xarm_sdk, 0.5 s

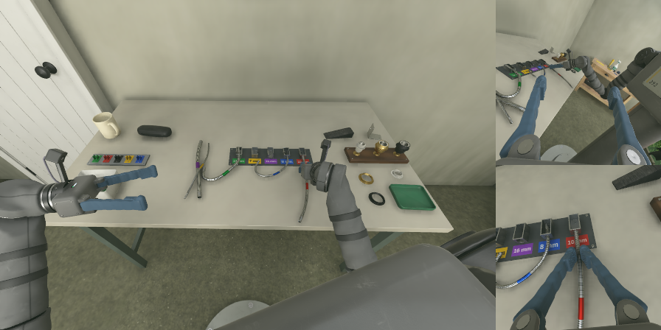R 510 -409 22, 70 -25 -67, -34 -94 0, 7. L 429 111 238, -10 -99 -7, -93 7 36, 124. Camera 94 -25 624, 62 -21 -75, -32 -95 0
right.set_servo_cartesian([510.1, -409.0, 22.5, -179.8, -48.1, -19.7])
right.set_gripper_position(51)
left.set_servo_cartesian([428.6, 110.6, 238.0, 100.6, -68.2, -15.5])
left.set_gripper_position(850)

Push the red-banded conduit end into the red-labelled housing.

right.set_servo_cartesian([513.9, -410.4, 21.8, -179.9, -48.2, -19.7])
right.set_gripper_position(2)
